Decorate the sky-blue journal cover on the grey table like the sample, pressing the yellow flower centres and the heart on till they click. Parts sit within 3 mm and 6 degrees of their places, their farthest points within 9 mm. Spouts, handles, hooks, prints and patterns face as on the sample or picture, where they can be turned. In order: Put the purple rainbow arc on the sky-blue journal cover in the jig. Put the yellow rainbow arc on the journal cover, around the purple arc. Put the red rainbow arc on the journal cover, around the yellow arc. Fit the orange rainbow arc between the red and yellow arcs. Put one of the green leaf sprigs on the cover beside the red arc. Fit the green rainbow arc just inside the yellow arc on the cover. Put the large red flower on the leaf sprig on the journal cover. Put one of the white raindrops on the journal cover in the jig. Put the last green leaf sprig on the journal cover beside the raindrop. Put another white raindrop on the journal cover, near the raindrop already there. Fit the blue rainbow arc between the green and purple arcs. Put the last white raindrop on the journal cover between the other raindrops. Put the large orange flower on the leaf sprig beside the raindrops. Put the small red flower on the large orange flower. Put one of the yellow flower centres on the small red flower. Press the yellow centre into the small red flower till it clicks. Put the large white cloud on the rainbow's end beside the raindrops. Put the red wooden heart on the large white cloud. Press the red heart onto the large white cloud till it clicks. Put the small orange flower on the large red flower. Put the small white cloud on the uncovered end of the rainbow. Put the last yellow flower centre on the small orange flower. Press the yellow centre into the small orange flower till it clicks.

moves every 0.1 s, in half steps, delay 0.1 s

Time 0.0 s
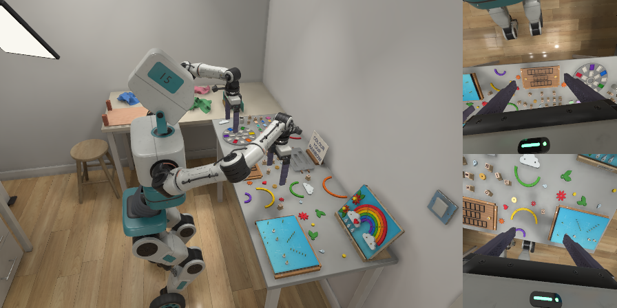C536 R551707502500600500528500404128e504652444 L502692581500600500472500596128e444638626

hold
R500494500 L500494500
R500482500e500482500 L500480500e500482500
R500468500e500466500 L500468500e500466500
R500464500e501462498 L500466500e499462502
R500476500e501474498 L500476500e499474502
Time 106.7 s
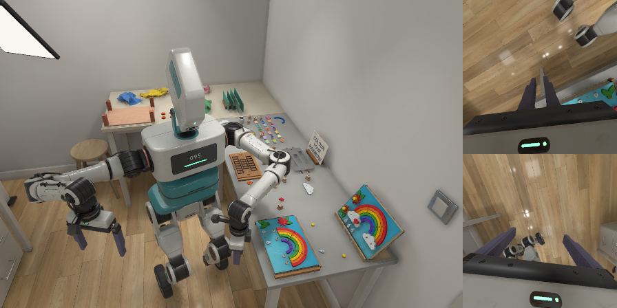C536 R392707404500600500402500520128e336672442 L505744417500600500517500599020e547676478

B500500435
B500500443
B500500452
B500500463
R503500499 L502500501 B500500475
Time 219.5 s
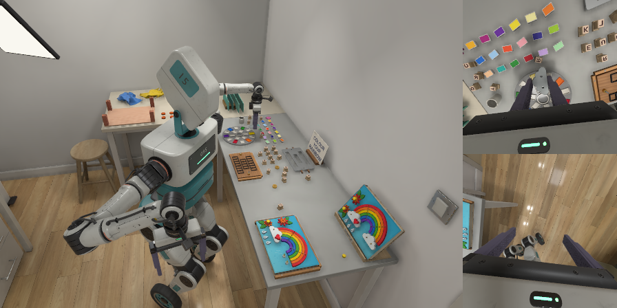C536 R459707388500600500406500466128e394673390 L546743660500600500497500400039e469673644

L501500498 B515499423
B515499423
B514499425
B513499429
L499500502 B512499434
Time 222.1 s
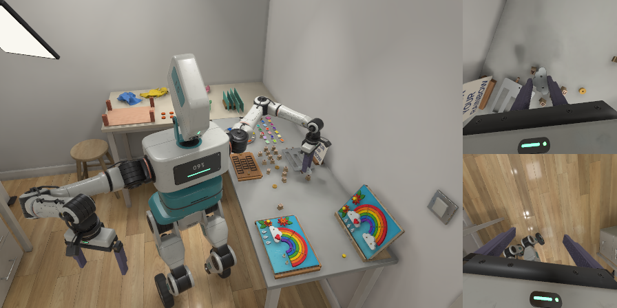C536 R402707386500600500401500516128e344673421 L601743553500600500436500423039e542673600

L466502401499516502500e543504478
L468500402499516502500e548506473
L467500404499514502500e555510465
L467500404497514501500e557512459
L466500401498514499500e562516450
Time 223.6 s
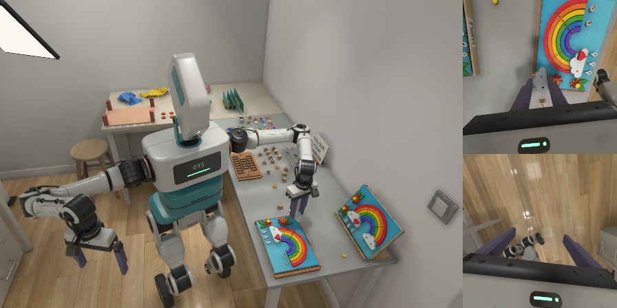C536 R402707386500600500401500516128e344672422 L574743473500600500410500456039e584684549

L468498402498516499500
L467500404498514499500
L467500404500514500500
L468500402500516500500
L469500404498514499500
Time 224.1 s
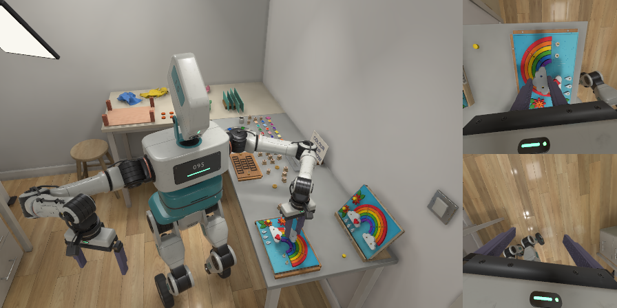C536 R402707386500600500401500516128e344672422 L565743446500600501405500469039e585688520

L470502413498512499500e477492418
L477510432498510499500e480496442
L484516451498508499500
L491520474
L497520491497502501500
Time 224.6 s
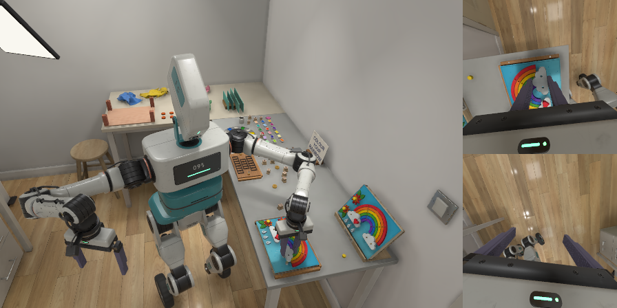C536 R402707386500600500401500516128e344673421 L558745427500600501402500478039e579688499

L501518498
L502512501
L499508502
hold
hold
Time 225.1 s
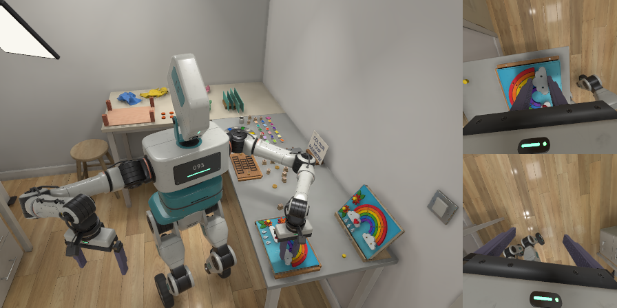C536 R402707386500600500401500516128e344673421 L558749427500600500402500479039e579690499

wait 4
L502502501501500498500
L502504501
L502510501
L500518500
L500518500
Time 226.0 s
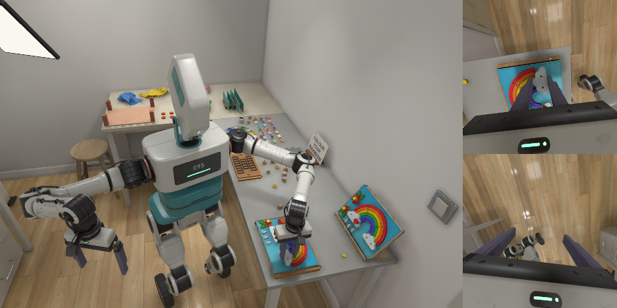C536 R402707386500600500401500516128e344673421 L558751427501600500402500479039e579691499

L500514500
L500508500
L500504500500500500510
L500502500500500500506
hold
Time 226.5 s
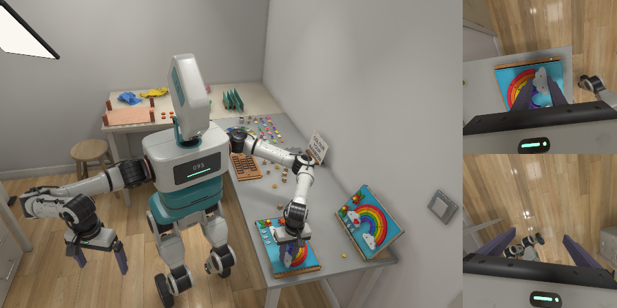C536 R402707386500600500401500516128e344673421 L558754427500600500402500479039e579692499

hold
hold
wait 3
L500494500
L500486500
L504472499
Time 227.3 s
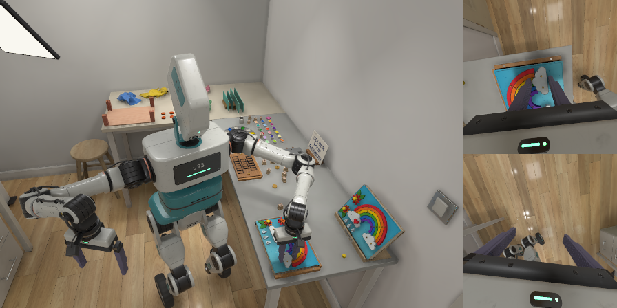C536 R402707386500600500401500516128e344673421 L558753427500600500402500479045e579692499

L514460502500500500482
L540462506
L566474510
L588486513
L600494514500498500500
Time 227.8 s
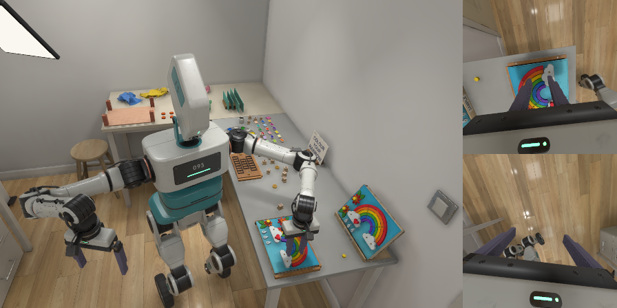C536 R402707386500600500401500516128e344673421 L567745428500600500402500479031e580688501

L606498516
L607500514
L607500514
L606500516
L602502515
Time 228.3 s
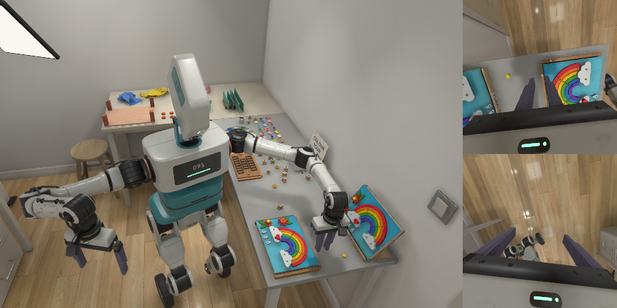C536 R402707386500600500401500516128e344673421 L595744432499600500402499478027e582686505

L596504513501498498500
L581514510
L558524508
L532532504
L515534500
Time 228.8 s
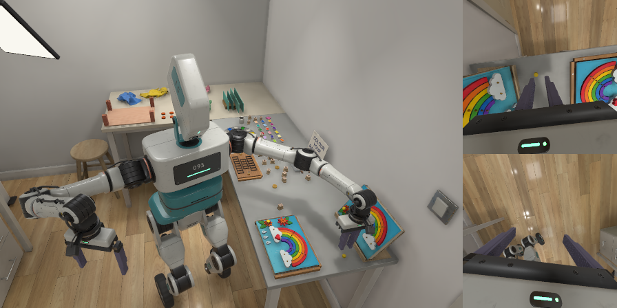C536 R402707386500600500401500516128e344673421 L618747436499600500403499477027e580685500

L504528499
L500522500
L500512500
L501506498
hold
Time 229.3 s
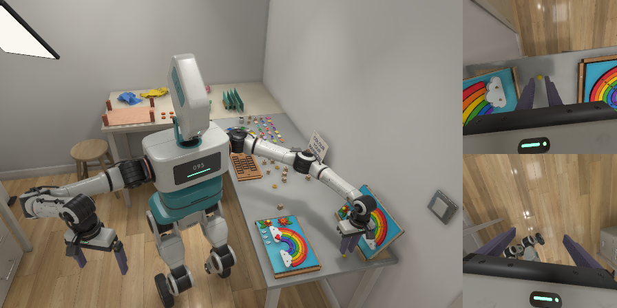C536 R402707386500600500401500516128e344673421 L620754436500600500403500477027e580688499

hold
hold
L500506500
L502512501
L502520501
L500528500
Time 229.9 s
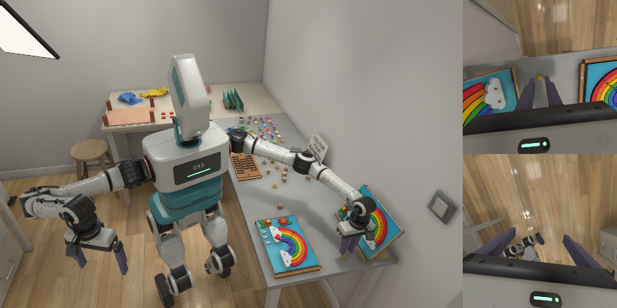C536 R402707386500600500401500516128e344673421 L620755436500600500403500477027e579688499

L500528500
L500524500
L500516500
hold
L501502498
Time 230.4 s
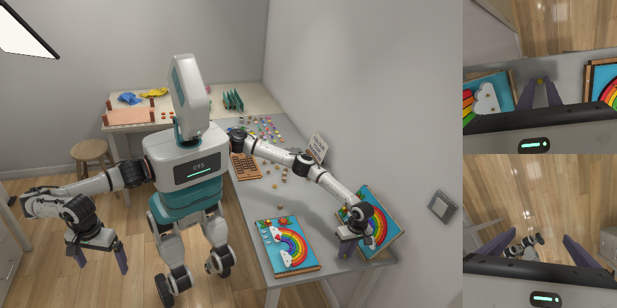C536 R402707386500600500401500516128e344673421 L620762436500600500403500477027e579691498

L500500500500500500473
L500500500
hold
hold
hold
hold
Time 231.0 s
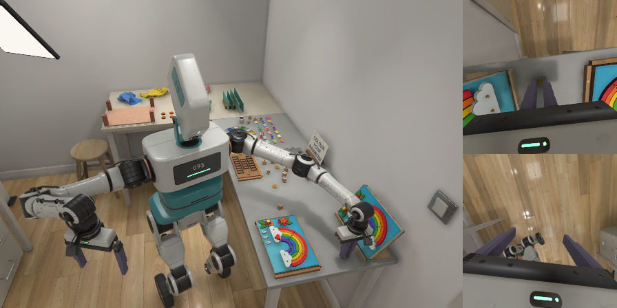C536 R402707386500600500401500516128e344673421 L620762436500600500403500477014e579691498

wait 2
L500494500
L500486500
L499468502
L494454505
L479446514
L458444527
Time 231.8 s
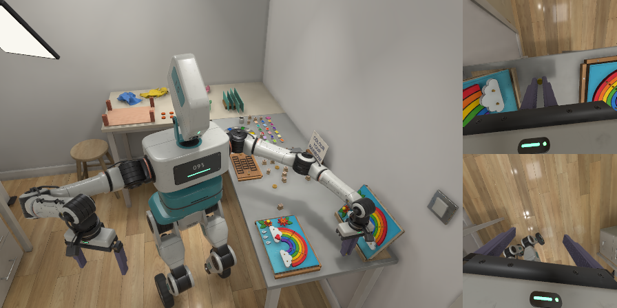C536 R402707386500600500401500516128e344673421 L620755436500600500403500477014e580689500

L436450545499500502500
L418460556
L410476560
L408490559501502503500
L408498559
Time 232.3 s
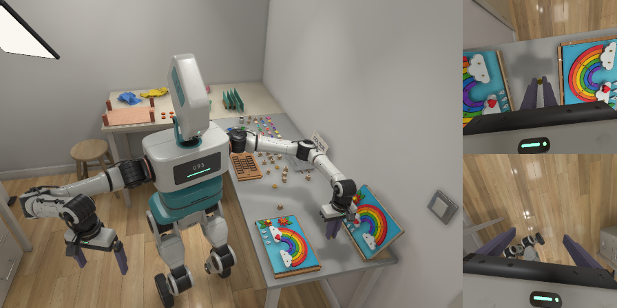C536 R402707386500600500401500516128e344673421 L602743448501600499403501477014e586686521

L408500561
L408502561
L408502559
L411502558
L414504555e494490538
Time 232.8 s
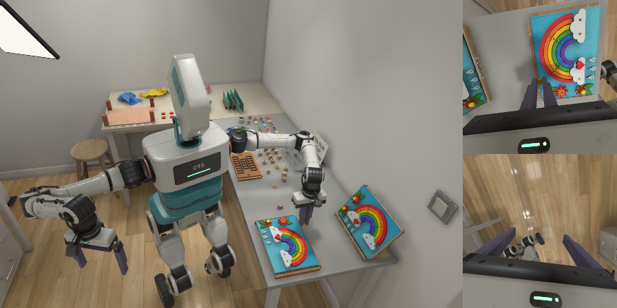C536 R402707386500600500401500516128e344673421 L578743465501600499402501478014e586686539

L429508545501502503500
L448514532
L469520518
L487520508501500503500
L497518503
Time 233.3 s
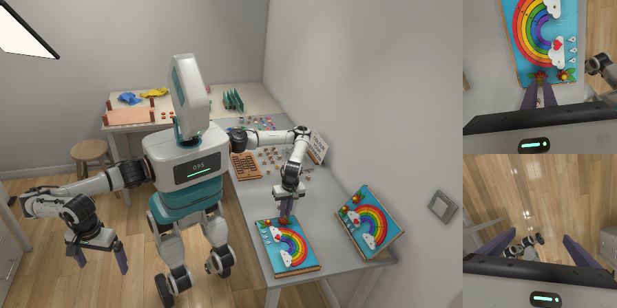C536 R402707386500600500401500516128e344672421 L561746475501600500402501479014e584685546

L500514500
L501508498
hold
hold
L500500500
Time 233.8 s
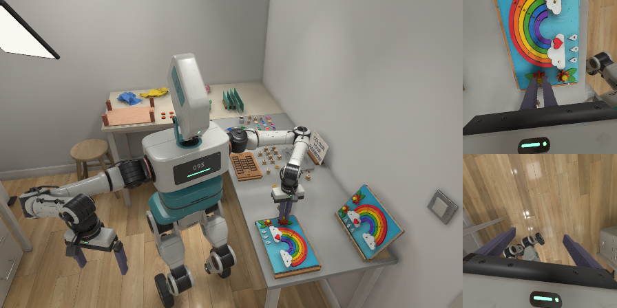C536 R402707386500600500401500516128e344672421 L561749475500600500402500479014e584686547

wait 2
L500502500
L503506499
L503510499
L500514500
L500512500
L500508500
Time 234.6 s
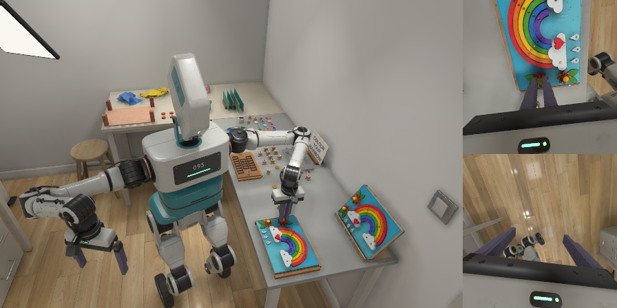C536 R402707386500600500401500516128e344672421 L561751475500600500402500479014e584687547

L500504500
hold
hold
L500502500
L500500500500500500510
L500500500500500500506
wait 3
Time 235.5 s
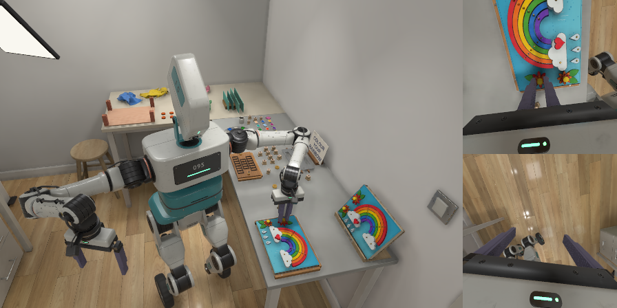C536 R402707386500600500401500516128e344672421 L561752475500600500402500479020e584687547

hold
L500494500
L500490500
L500488500
L500488500
L500492500
hold
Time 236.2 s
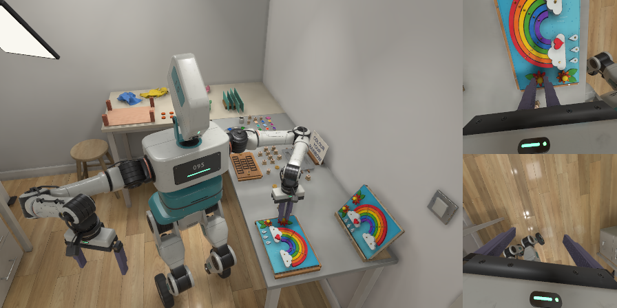C536 R402707386500600500401500516128e344672421 L561749475500600500402500479020e584686547

hold
L500500500500500500480
hold
hold
hold
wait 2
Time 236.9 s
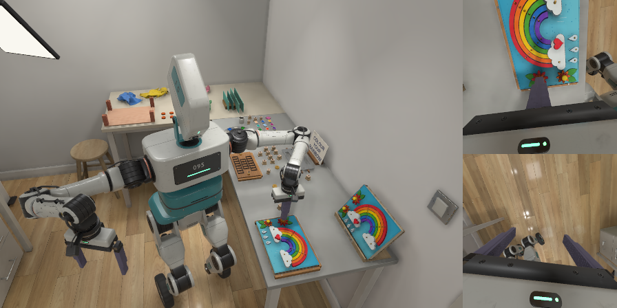C536 R402707386500600500401500516128e344672421 L561749475500600500402500479000e584686547

hold
L499504502
L499508502
L499514502
L500516500
L500524500
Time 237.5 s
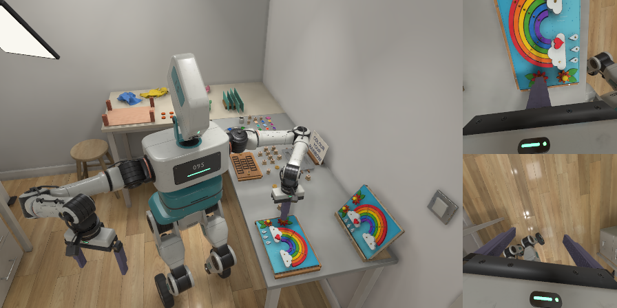C536 R401707386500600500401500516128e344672421 L561750475500600499402500479000e584686547

L500530500
L499536502
L499540502
L499544502
hold
hold
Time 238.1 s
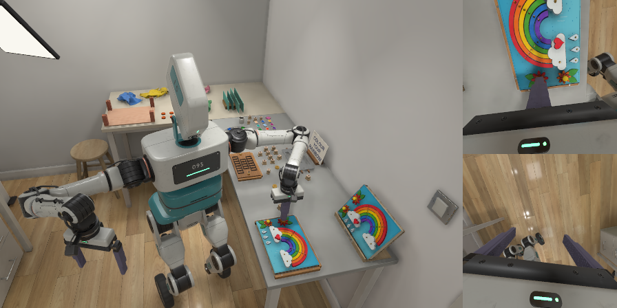C536 R401708386500600500401500516128e344672422 L561750475501600499402501479000e584686547

L499532502
L499518502
L500506500
L500498500
L500496500
L500496500
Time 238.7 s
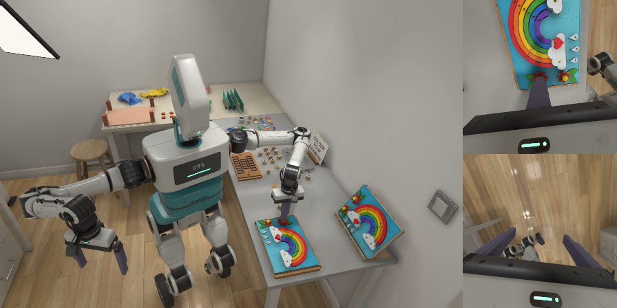C536 R402708386500600500401500516128e344673421 L561750475500600500402500479000e584687547

hold
hold
L500496500
L500488500
L504472501
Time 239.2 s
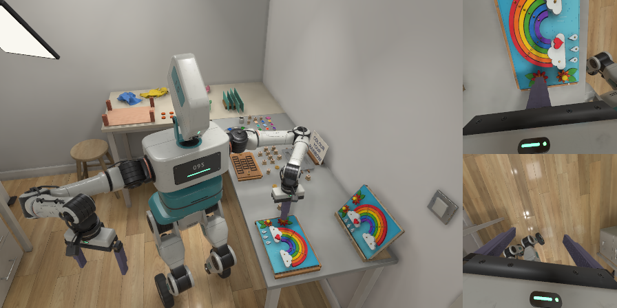C536 R402707386500600500401500516128e344672421 L561749476500600500402500479000e584686547

L511458504500500500540
L529446509500500500540
L546438512500500500540
L564434518500500500540
L575436521502500501540
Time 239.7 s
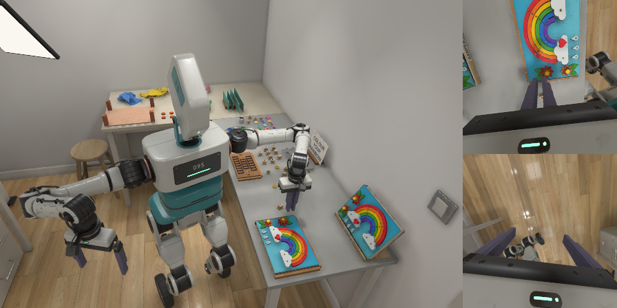C536 R402707386500600500401500516128e344672421 L569735478500600499402500479023e584683549

L579444522502500501540
L573452521500500500540
L559466518501500498527
L544480514
L525492508
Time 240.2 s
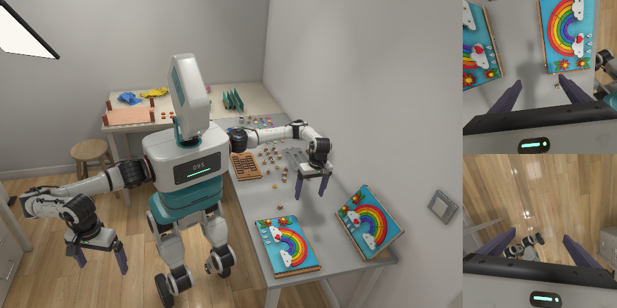C536 R402707386500600500401500516128e344672421 L587722483499600500402499479100e583681553

L512498502
L506500502
L502500501
hold
hold
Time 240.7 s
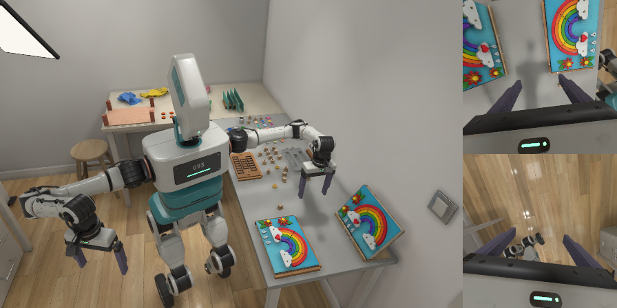C536 R402707386500600500401500516128e344672421 L590721484500600500402500479100e583681553

hold
hold
hold
hold
hold
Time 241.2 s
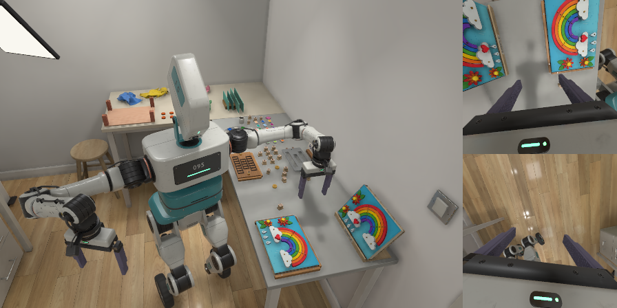C536 R402707386500600500401500516128e344672421 L590721484500600500402500479100e583681553

done
